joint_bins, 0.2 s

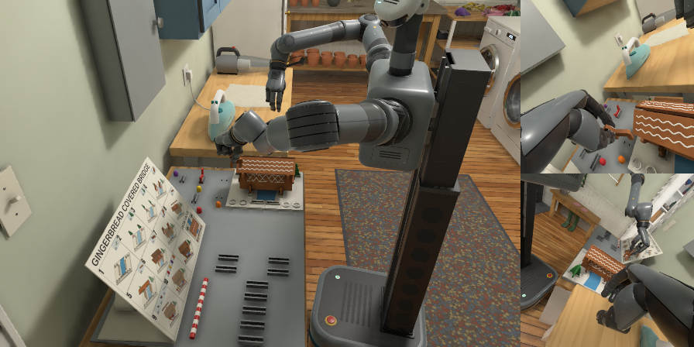R joints 65 98 -61 120 134 -64 -61, 477 -244 1010, 0 0 -100, 0 100 0, 24, tips 17 27 123, 25 67 125, 6 67 124, -13 40 67. L joints 104 85 -122 133 37 -24 77, 541 121 978, 6 -15 -99, -87 47 -13, 0, tips 16 -37 123, 24 -54 125, 6 -44 64, -13 -42 57. Torso joints 642. Base. Camera 151 1113 1638, 23 -79 -56, -96 -28 -1

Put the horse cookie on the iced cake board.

128 127 128 128 127 128 129 62 128 128 128 128 128 128 128 128 128 128 128 128 152 151 101 148 172 149 44 0 128 128 128 128 128 128 128 128 128 128 128 128 129 128 128 128
